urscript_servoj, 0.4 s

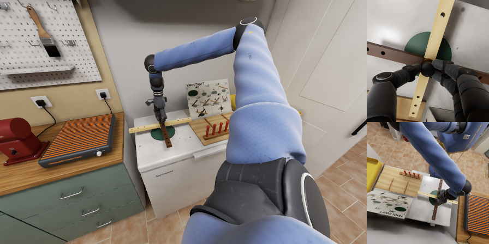R joints -42 124 36 109 -71 19 152, 689 -496 117, 0 0 -100, 95 -31 0, 22, tips 0 -26 176, 15 19 177, -15 19 177. Torso joints 606. Base. Head -49 35. Camera 113 -73 588, 54 -61 -58, -75 -66 0
servoj([-0.7308, 2.1644, 0.6305, 1.8960, -1.2456, 0.3374, 2.6485])
rq_move(218)
set_thumb([0.000, -0.026, 0.176])
set_index([0.015, 0.019, 0.177])
set_middle([-0.015, 0.019, 0.177])
set_torso([0.606])
set_base([0.000, 0.000, 0.0000])
set_head([-0.8477, 0.6119])

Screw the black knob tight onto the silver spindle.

servoj([-0.7322, 2.1640, 0.6309, 1.8950, -1.2473, 0.3380, 2.6619])
rq_move(204)
set_thumb([0.000, -0.031, 0.176])
set_index([0.015, 0.023, 0.178])
set_middle([-0.015, 0.024, 0.178])
set_base([0.000, 0.000, -0.0002])
